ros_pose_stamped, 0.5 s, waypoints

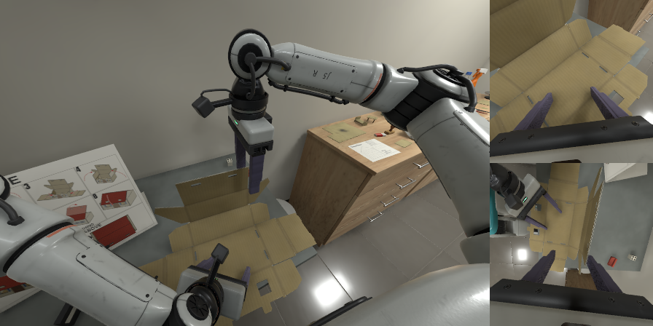R 425 -142 250, 2 0 -100, 100 -1 2, 80. L 320 -47 19, 46 -33 -82, -58 -81 0, 96. Base. Camera 148 -30 540, 72 -28 -64, -36 -93 0
right_pose: {position: {x: 0.4250, y: -0.1424, z: 0.2496}, orientation: {x: 0.710, y: 0.704, z: 0.006, w: 0.006}}
right_gripper: {position: 0.0802}
left_pose: {position: {x: 0.3197, y: -0.0474, z: 0.0193}, orientation: {x: 0.909, y: -0.292, z: 0.283, w: 0.091}}
left_gripper: {position: 0.0960}
base: {forward: 0.0000, left: 0.0000, turn_left: 0.000}

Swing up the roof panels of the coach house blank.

right_pose: {position: {x: 0.3485, y: -0.1409, z: 0.2356}, orientation: {x: 0.711, y: 0.703, z: 0.000, w: 0.000}}
right_gripper: {position: 0.0762}
left_pose: {position: {x: 0.3217, y: -0.0476, z: 0.0113}, orientation: {x: 0.912, y: -0.288, z: 0.278, w: 0.089}}
base: {forward: -0.0007, left: 0.0000, turn_left: 0.000}
